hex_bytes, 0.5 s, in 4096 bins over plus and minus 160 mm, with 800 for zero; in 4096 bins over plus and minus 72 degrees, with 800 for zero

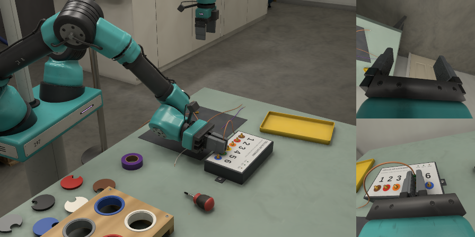R 111 621 1003, 85 11 -52, -52 -1 -86, 7. L 100 483 1625, 0 100 0, 43 0 90, 94. Camera 684, -1 47 88, 100 2 0

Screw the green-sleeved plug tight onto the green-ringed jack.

7F27F27F74A87F6869C397F97F7800800800801000
